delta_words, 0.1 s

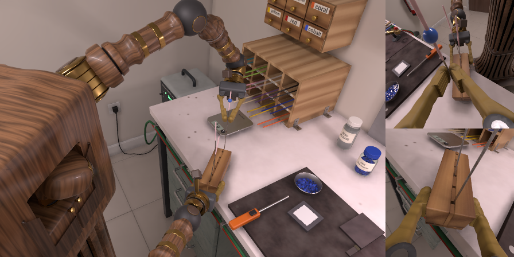R 67 750 596, 34 37 86, 93 0 -37, 60. L 121 585 730, -18 47 -87, -98 0 20, 1. Camera 779, 1 66 76, 100 -1 0

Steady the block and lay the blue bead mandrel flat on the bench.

R right 0 tipaway 0 close 9 L left 8 down 1 away 12 tipaway 2 close 1
